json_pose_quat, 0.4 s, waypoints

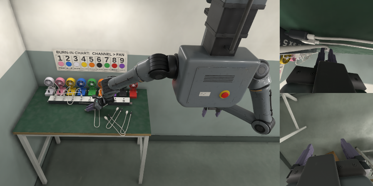R 219 -235 126, 0 0 -100, 0 -100 0, 94. L 383 684 28, 4 83 -56, -100 5 -1, 15. Base. Camera -762 420 1133, 77 -9 -63, -7 -100 7
{"right": {"position": [0.219, -0.235, 0.126], "rotation": [0.000, 1.000, 0.000, 0.000], "gripper": 0.094}, "left": {"position": [0.383, 0.684, 0.028], "rotation": [0.340, -0.611, 0.638, 0.322], "gripper": 0.015}, "base": [0.000, 0.000, 0.000]}

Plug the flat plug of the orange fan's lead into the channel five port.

{"left": {"position": [0.406, 0.684, 0.081], "rotation": [0.217, -0.757, 0.553, 0.272], "gripper": 0.000}}
